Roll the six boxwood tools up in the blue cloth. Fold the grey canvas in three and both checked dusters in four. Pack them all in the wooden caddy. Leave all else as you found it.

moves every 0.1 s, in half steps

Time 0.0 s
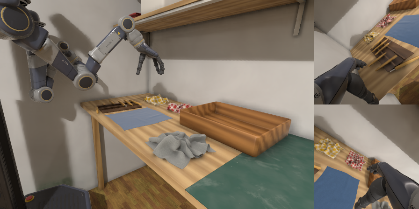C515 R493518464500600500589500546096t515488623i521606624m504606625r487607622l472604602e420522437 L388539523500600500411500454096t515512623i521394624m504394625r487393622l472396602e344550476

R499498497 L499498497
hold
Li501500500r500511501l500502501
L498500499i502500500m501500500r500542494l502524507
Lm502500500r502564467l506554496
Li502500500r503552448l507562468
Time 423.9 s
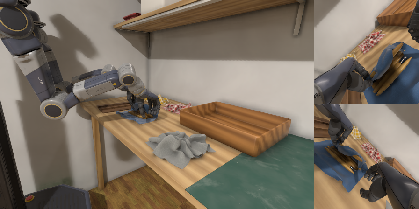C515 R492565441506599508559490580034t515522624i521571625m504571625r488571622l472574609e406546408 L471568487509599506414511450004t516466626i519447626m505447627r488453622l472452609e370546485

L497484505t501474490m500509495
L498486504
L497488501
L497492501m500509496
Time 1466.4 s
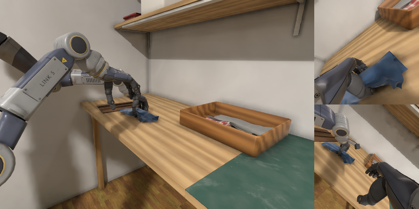C515 R474538396516597518565476572070t515504624i521589626m504589625r487590622l473588610e424548316 L480575471501600501428502430051t516484624i521419625m504418625r487419622l473422609e381526445

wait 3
Lt500486498i500509499m500504499
Lt500479496i500512499m500506499
Lt501478496i500513499r501503500
hold
Lt501478496
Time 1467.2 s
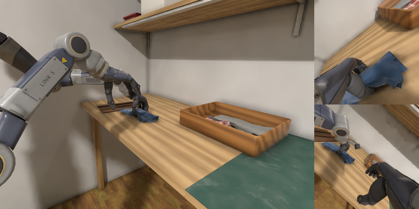C515 R474538396516597518565476572070t515504624i521589626m504589625r487590622l473588610e424548316 L480575471501600501428502430050t516483624i521419625m504418625r488419622l473422609e381526445

Ll500501500
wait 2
Lm500507499
Rt502501500i500502500
Rt523512501i501515497m500508501r500503500l499504499
Rt549539491i503530491m500526500r499512499l497509497
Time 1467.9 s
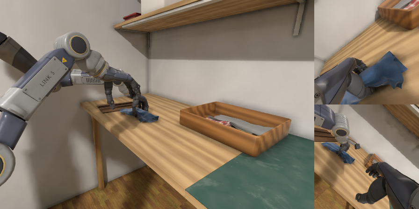C515 R474538396516597518565476572071t528509625i521597624m504594626r487591622l473589609e424548316 L480575471501600501428502430050t516483624i521419625m504418625r488419622l473423609e381526445

Rt554563473i505544478m500549488r497532493l494517492
Rt529577457i504534480m501552478r496541485l490525484
Rt494567457i503521485m501537478r496537482l490525481
Rt482540473i501509492m501515488r498523483l492520483
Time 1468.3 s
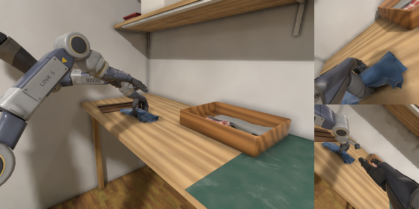C515 R474538396516597518565476572035t568594579i526638603m504651605r483637606l463616594e424548316 L480575471501600501428502430050t516483624i521419625m504418625r488419622l473423609e381526445

Rt488515490i501507493m500505494r499511490
Rt492505499r500506494
Rl499503497
Rt496502499m500501499
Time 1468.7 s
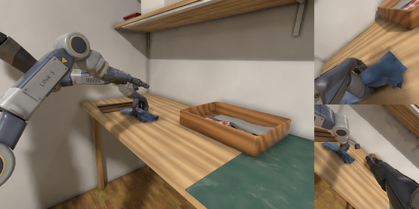C515 R474538396516597518565476572030t557603575i527644597m504653602r483645598l460622586e424548316 L480575471501600501428502430050t516483624i521419625m504418625r488419622l473423609e381526445

Rt498501499
hold
hold
R494502495 L499500493500502500500t500479496m500506499
R487504489501500498500 L501500489500506500500t500481497i500512499
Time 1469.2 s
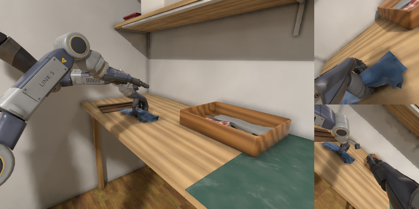C515 R473538395516597518565476572030t555604574i527644597m504653602r483645598l460623585e423548316 L480575470501600501428502431050t516483624i521419625m504418625r488420622l473423609e381526445

R482504487 L501500485500508500500t500483497i500511499m500505499
R478506485503502499500 L502500481500508500500t500484497e500496504
R479506483504502497500 L505500480500510500500i500510499r500502500
R477506482 L505498480498512499500t500485497
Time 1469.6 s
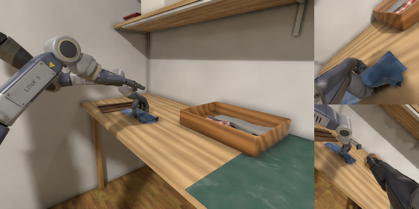C515 R469540392518596520565473571030t555604574i527644597m504653602r483645598l460623585e413550316 L481575467501600502424502436050t516484624i521419625m504418625r488420622l473423609e381526446

R476508481501502498500 L504498478498512499500t500485498i500509499
R476508481502502496500 L504498478500512500500
R476510481502502496500 L504498478500512500500t500486498
R477510482504502497500 L506498478500512500500
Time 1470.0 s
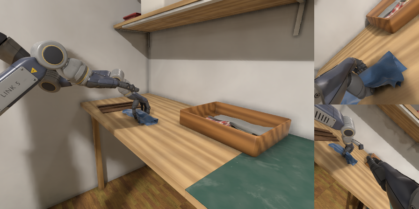C515 R464542389520596521566471570030t555604574i527644597m504653602r483645598l460623585e397550316 L482575463501600501418501443050t516484624i521419625m504419625r488420622l473423609e380526445

R478510485 L506498478500512500500m500504499
R478510485501502498500 L505498480500514500500
R479512488504502497500 L503500479500514500500m500504500
R479514488 L503500479500514500500
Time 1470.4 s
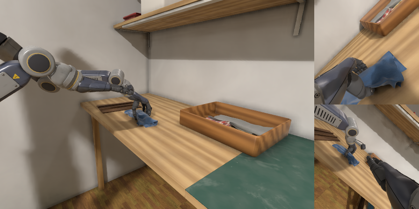C515 R460544386522595523566468568030t555604574i527644597m504653602r483645598l460623585e381547317 L483575458501600501413501451050t516484624i521419625m504419625r488420622l473423609e381526445

R479518488502500496500 L503500479498516499500
R479518488502502496500 L504500478498516499500
R479520488504502497500e450474480 L504500478500516500500
R479522488e460476467 L504498478501518498500
